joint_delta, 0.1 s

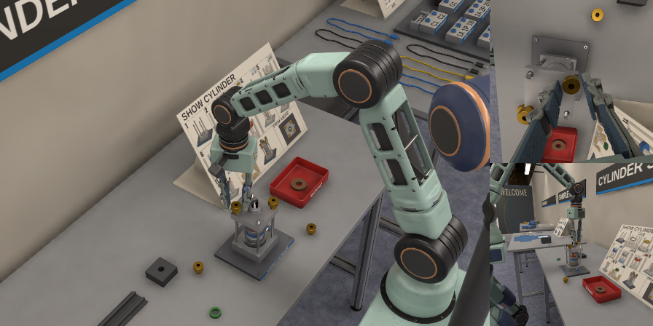R joints 5 24 0 106 0 51 -114, 492 -39 183, -1 0 -100, 94 34 -1, 31. Torso joints 371. Camera -104 858 1289, 40 -62 -67, -85 -53 -1

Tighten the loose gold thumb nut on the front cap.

R531497537505484494353500
